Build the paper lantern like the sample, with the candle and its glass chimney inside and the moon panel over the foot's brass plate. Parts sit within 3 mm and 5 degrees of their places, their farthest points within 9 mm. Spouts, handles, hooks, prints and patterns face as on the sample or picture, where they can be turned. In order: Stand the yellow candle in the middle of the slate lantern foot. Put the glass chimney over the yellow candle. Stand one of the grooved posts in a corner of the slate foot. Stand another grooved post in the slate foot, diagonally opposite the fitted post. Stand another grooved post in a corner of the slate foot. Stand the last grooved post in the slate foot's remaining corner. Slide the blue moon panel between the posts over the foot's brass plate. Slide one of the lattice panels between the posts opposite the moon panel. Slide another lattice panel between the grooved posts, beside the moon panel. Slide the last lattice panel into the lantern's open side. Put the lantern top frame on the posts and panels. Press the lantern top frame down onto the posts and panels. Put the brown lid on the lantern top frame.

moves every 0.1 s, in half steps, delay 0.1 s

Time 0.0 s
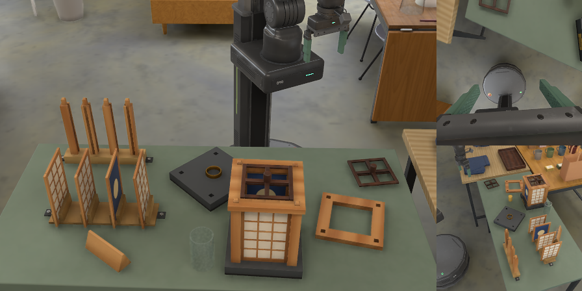C537 R577684610500600500410500457110e565581691

hold
R501500502 B501497500
B504489500
B508477500
B512466500
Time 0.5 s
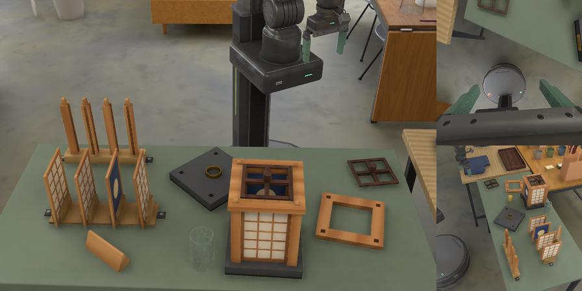C537 R576684609500600500410500457110e564581689

B515457500
B518450500
B520444500
B521441500
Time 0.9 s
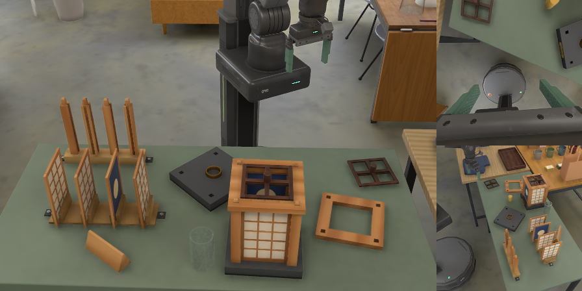C537 R560684594500600500410500457110e550581676

B521439500
B521440500
B521443501
B519448501
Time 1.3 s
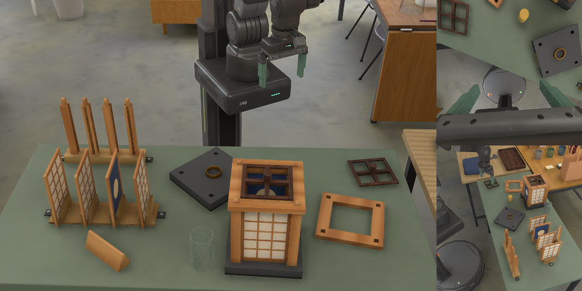C537 R540684574500600500410500457110e530581656

B516454500
B513462500
R501498504 B510472500
B506483500
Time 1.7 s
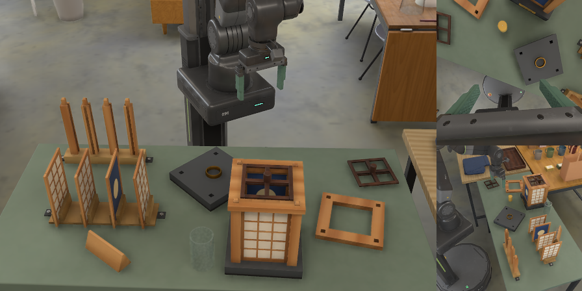C537 R526684559500600500410500457110e515581641

hold
hold
R501498504
hold
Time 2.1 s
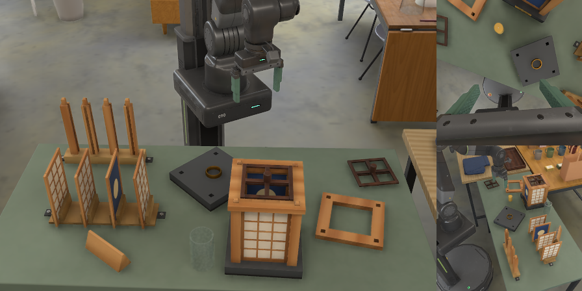C537 R524684558500600500410500457110e512581638

hold
hold
hold
R511524488500496500460
R520550474500492500460
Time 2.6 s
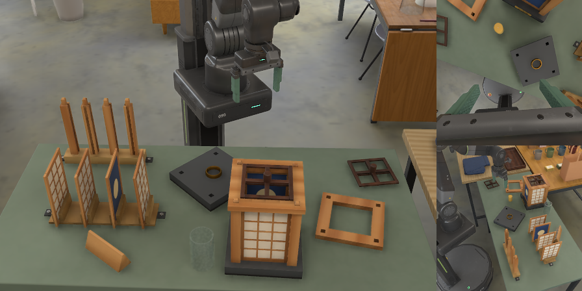C537 R524684557500600500410500457110e512581638

R531570462500490500460
R535580456500488500460
R537586453500486500479
R537586453497486499500
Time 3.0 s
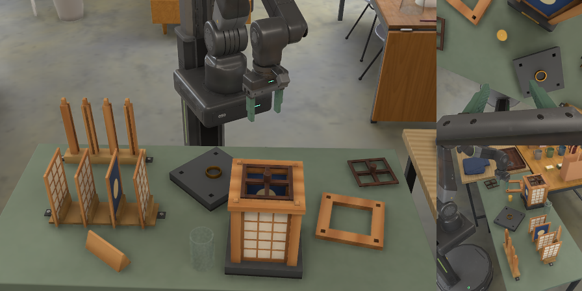C537 R530699550500600501413500450070e518585623

R537586453497488499500
R537584453497488499500
R537584453500486500500
R533578456500488500500
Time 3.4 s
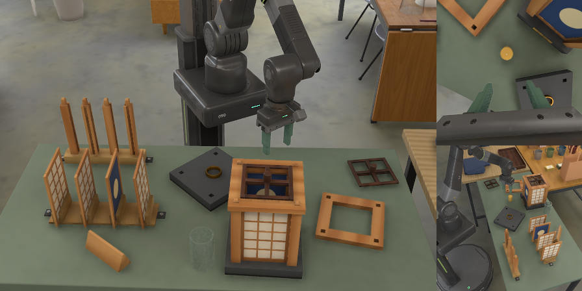C537 R538718539500600500419500442061e527595605

R526564465497490499500
R519544476497492499500
R509522490
hold
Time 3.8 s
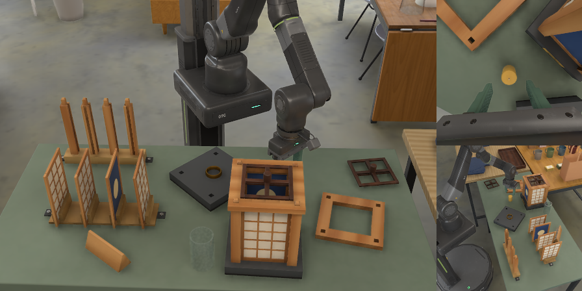C537 R544732531500600500423500436061e534605592

hold
hold
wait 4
R499496503
hold
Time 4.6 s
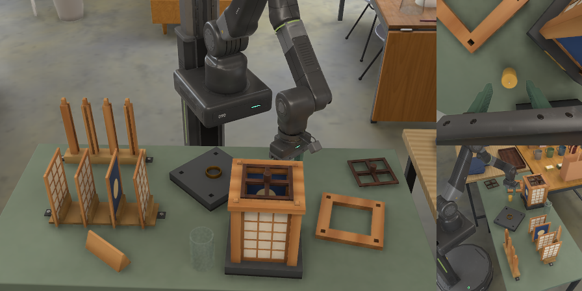C537 R545733530500600500424500435061e534606592

hold
R501500502
R499512503
R498532505
R498544505
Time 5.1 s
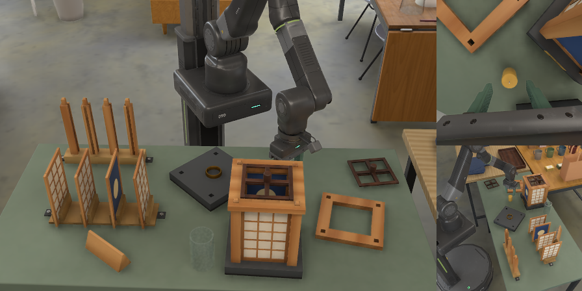C537 R545734531500600500424500435061e535606592

R499546503
R501536502500500500469
R500518500
R500506500
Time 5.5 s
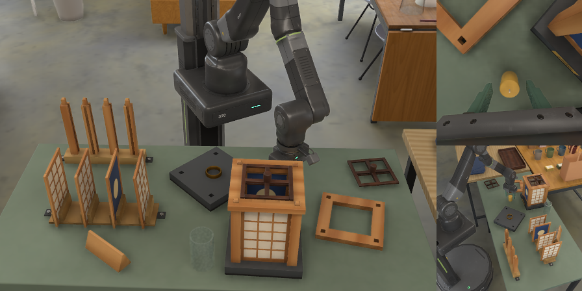C537 R544744531500600500424500435061e537611587

hold
hold
hold
hold
R487472507500492500504
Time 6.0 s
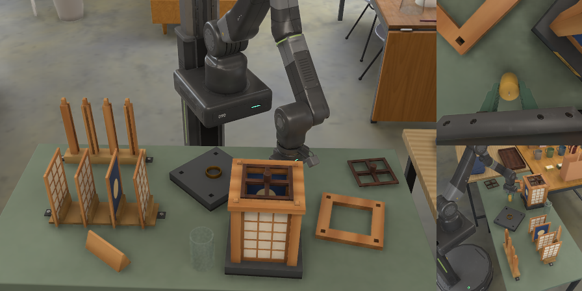C537 R545745531500600500424500435033e537612586

R471448514500484500500
R441442525500480500500
R416452534500476500500
R406462540500474500500
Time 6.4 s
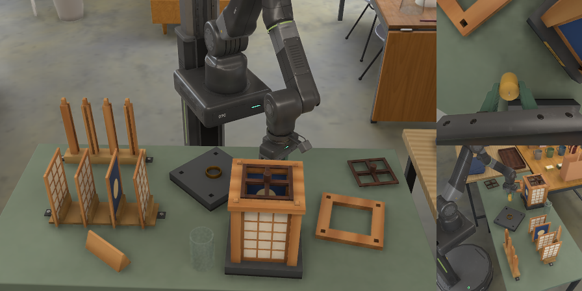C537 R535735534500600500432500426033e532605591

R402472541500474500500
R400480542501474502500
R400484542501474502500
R402486541501474502500
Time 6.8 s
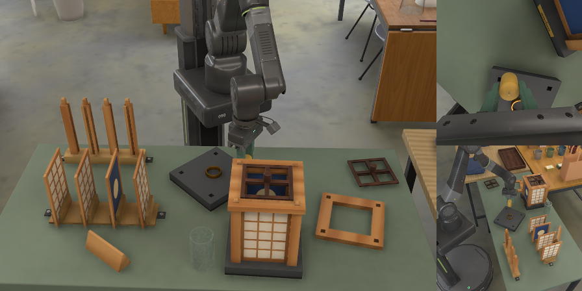C537 R514729543500600500448500414033e519597598

R405490538499476503500
R428506530498480501500
R454518520500484500500
R479516512501490502500
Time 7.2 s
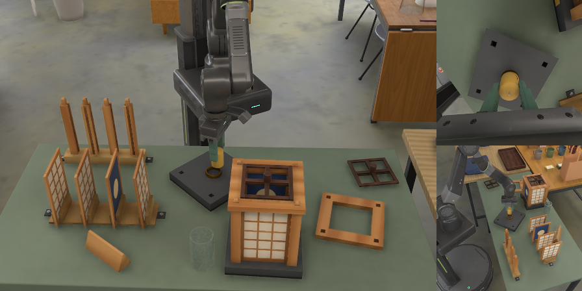C537 R496729550501600499463500407033e509594602

hold
hold
hold
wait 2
R500510500
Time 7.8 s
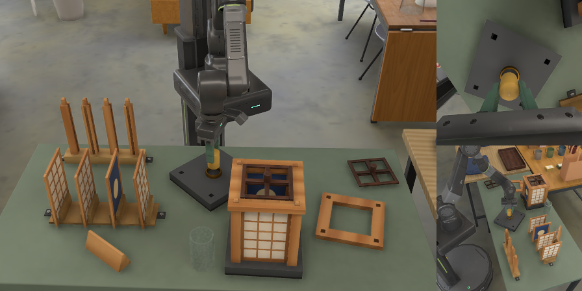C537 R494731550500600500466500406033e508595600

R498520501
R498524501
R501522502
R501518502
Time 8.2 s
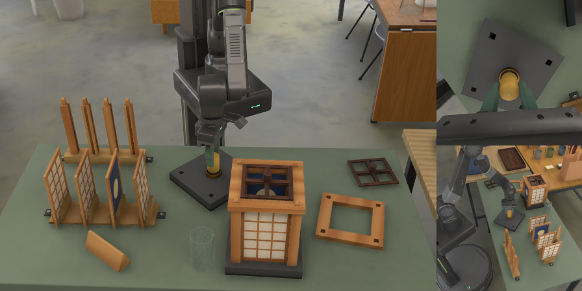C537 R494734550500600500466500406033e508597597

R501512502
hold
hold
R501500502500500500527
hold
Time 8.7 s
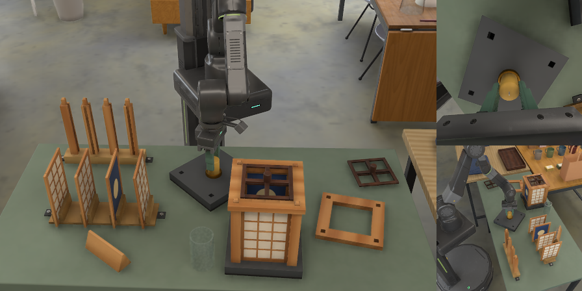C537 R494737550500600500466500406033e508598595

hold
hold
hold
hold
hold
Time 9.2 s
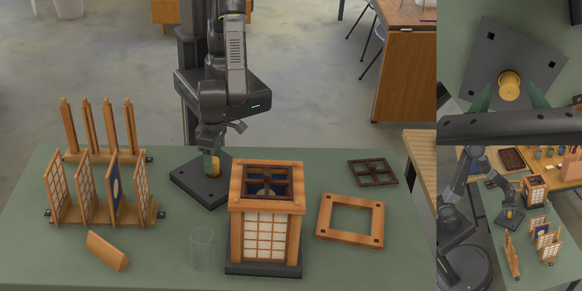C537 R494738550500600500466500406060e508599594

hold
R501472502500500500523
R501444496499498498500
R498436471498494494500
R495444443498492494500
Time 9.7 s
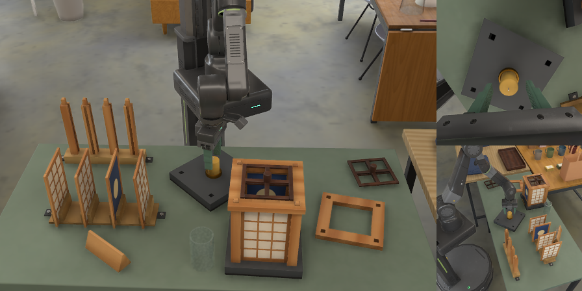C537 R494732550500600500467500406060e508596599

R492464418498490494500
R492482405497490492500
R493492401497492492500
R493492403497492492500
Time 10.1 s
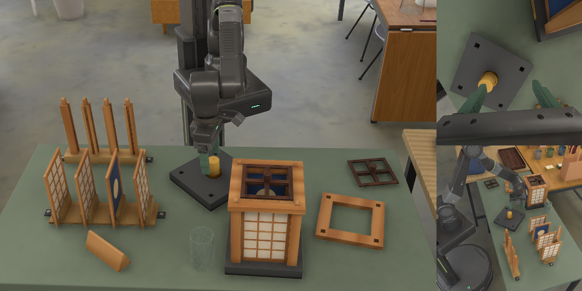C537 R493723533506600499473500404083e505598596

R493492403497490492500
R491492403498492494500
R491492403498492494500
R491492403497492492500
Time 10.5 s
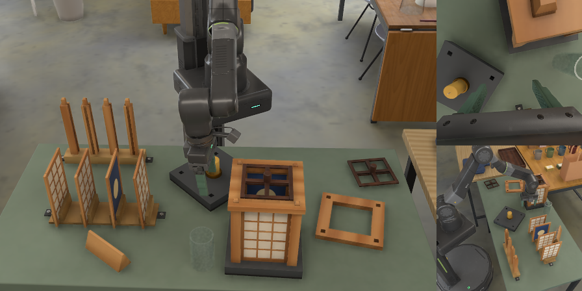C537 R491722511511599498480501402083e503607584

R491494403497492492500
R493496403497490492500
R494500405497492492500
R492504412496492495500
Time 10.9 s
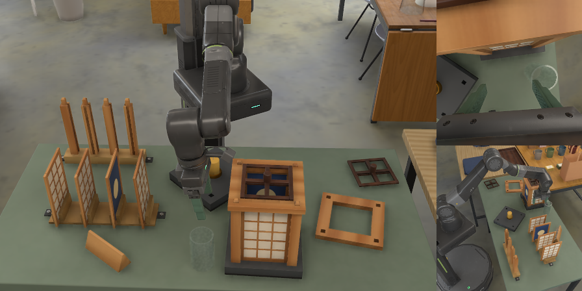C537 R489721489517599499487501401083e500621571

R495508432496494495500
R499508454499496496500
R498504477499498498500
hold
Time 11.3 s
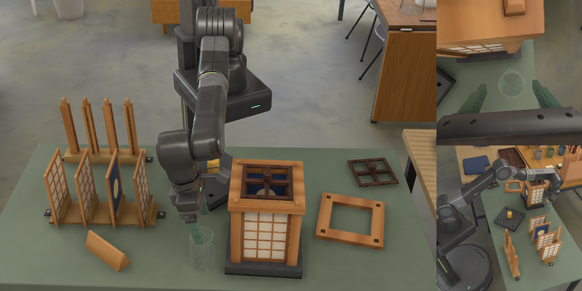C537 R488723473520598499491501400083e498638560

hold
hold
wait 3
R503496501
hold
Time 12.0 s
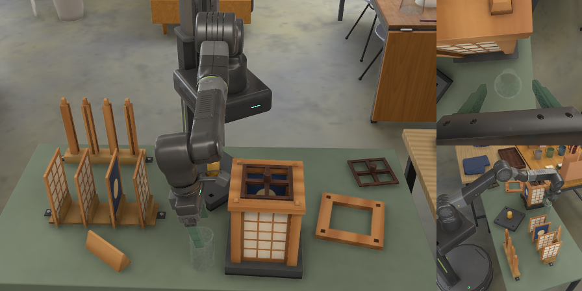C537 R488723472521598499492500400083e498639560

hold
hold
R500524506
R501550510
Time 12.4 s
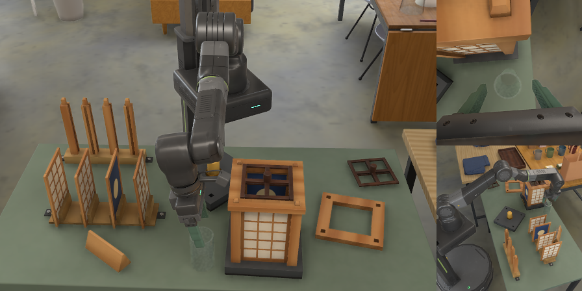C537 R488724472521598498492500400083e498639560

R503560508
R502552506498500501470
R501534504
R501512502
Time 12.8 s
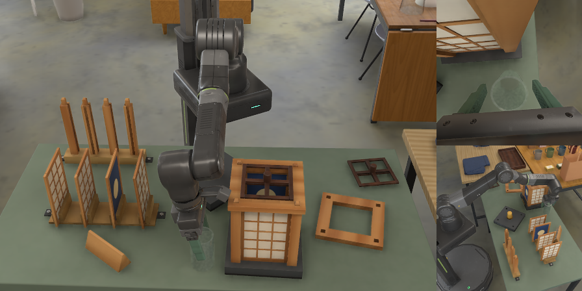C537 R488736473521598498492500400080e498643558

R501502502
hold
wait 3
R501472508500500500505
R502446518
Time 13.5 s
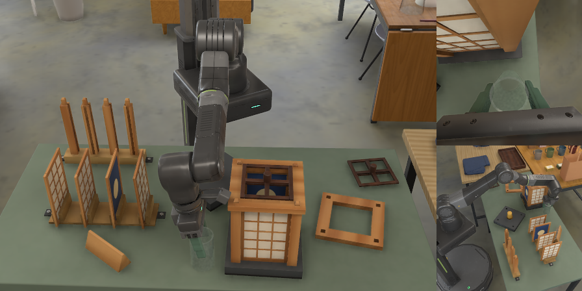C537 R488737473521598498492500400057e498643558

R504428541
R508432565
R508446584
R510462594
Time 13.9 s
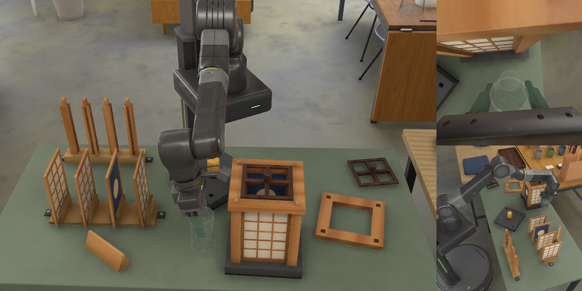C537 R489724481521598498491499400057e499629565

R509470599
R510472600
R510472600
R512472600
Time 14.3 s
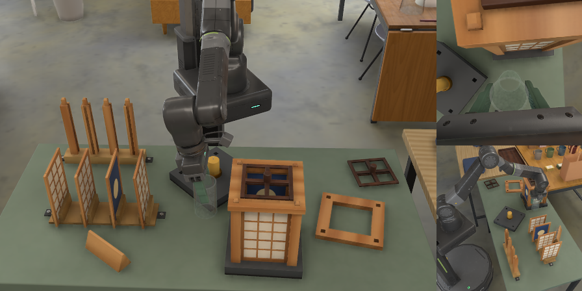C537 R491717502521598497491499400057e500611580

R512472600
R510472600
R510474600
R510480600
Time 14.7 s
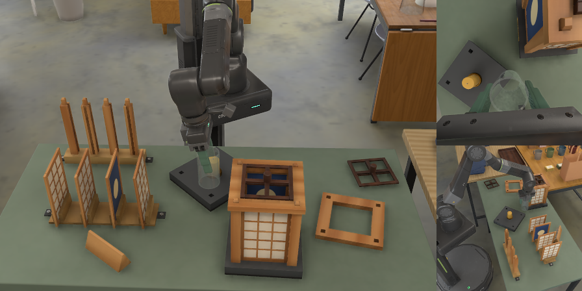C537 R493712523521598498491499400057e501597596

R511488598
R509494592
R507508569
R505520545
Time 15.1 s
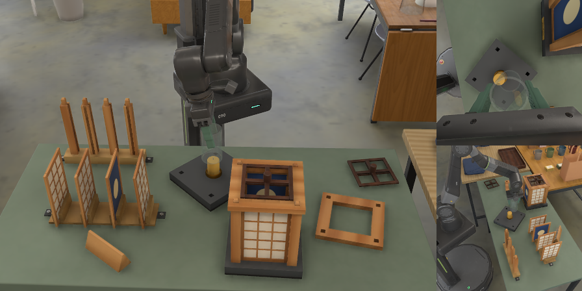C537 R494709544521598498492499400057e502589612

R503518520
hold
hold
hold
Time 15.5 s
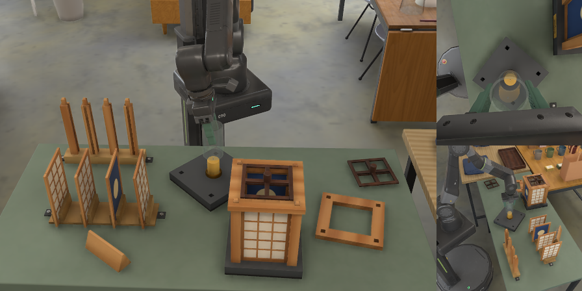C537 R495712550521598498492500400057e502588614

R501512502
R501528502
R501542502
R501548502
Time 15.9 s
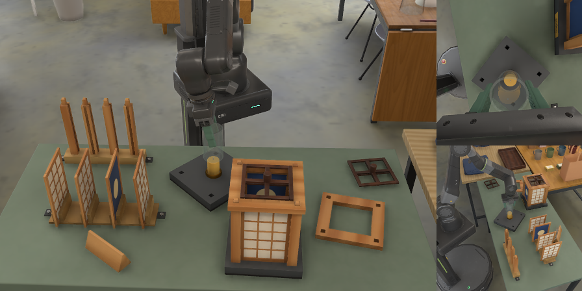C537 R495715550521598498492500400057e502589611

R501544502
R501536502
R499528503
R499524503
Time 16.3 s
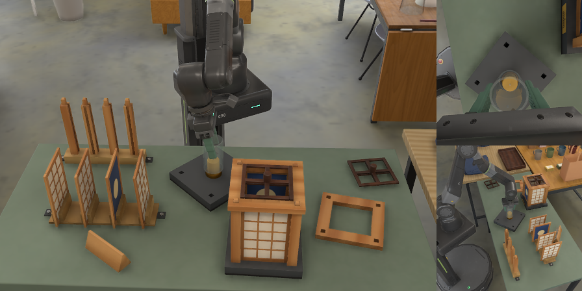C537 R495725550521598498492500400057e502593604

R501516502
R503510501
R501504502
hold
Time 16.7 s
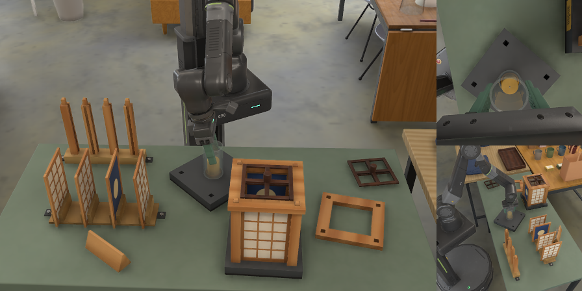C537 R495729550521598498492500400057e501595600

R501500502
hold
R501500502500500500526
hold
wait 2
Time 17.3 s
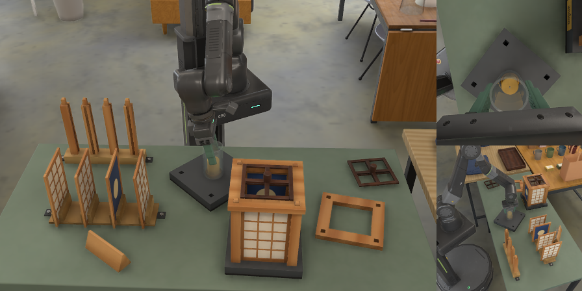C537 R495730550521598498492500400057e501595600

hold
hold
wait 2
R501470502
R497442503500500500460
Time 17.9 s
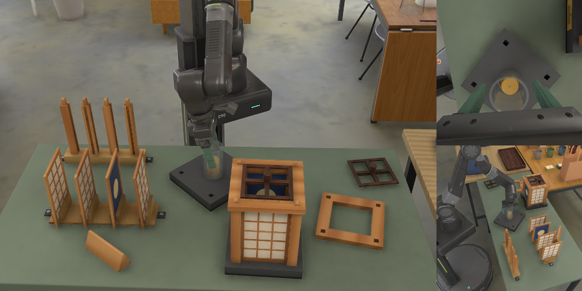C537 R495730550521598498492500400083e501595600

R476428515499498504500
R452432525501498508500
R429442533501500508500
R416456538501500508500
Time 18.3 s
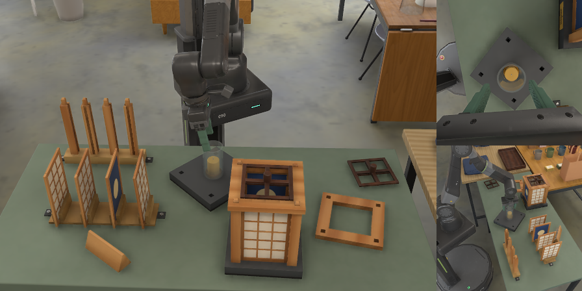C537 R489716553518598498492500400060e500589612

R408462541501498508500
R408460541501498508500
R411460542501498510500
R411462542501498510500
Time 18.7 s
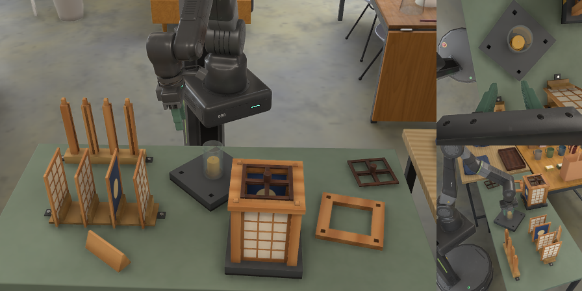C537 R470707561512599499493499400043e495585622

R410462540501500510500
R410462540501500510500
R412462539501498508500
R416464538501498508500
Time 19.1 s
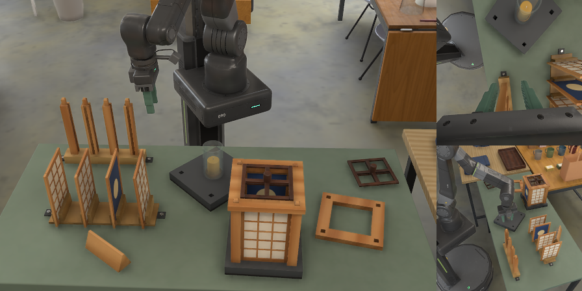C537 R450698569505600499494500400043e492584628

R433474532501498508500
R453482523502500506500
R477490512501500504500
hold
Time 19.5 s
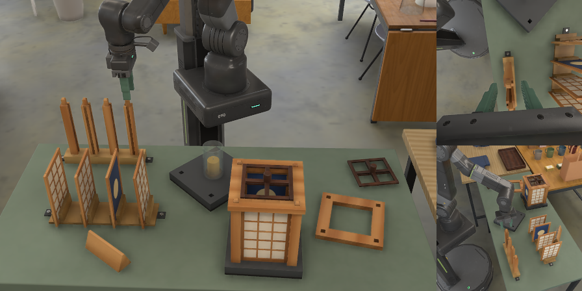C537 R434692576501600500495500400043e489583631

hold
hold
hold
hold
R502500499
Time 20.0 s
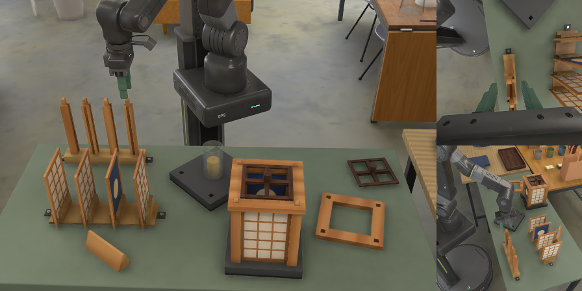C537 R433692576500600500495500400043e489583632

hold
hold
hold
R503524501
R503548501
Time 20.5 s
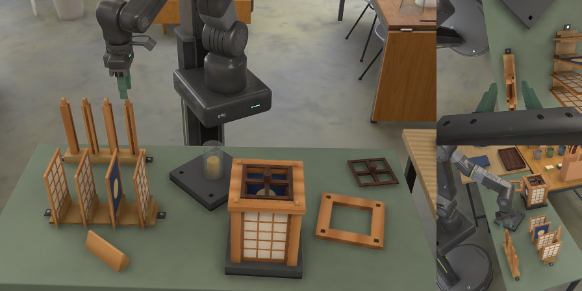C537 R433692576500600500495500400043e489583631

R502556499
R502558499
R500576500
R503588501500500500460
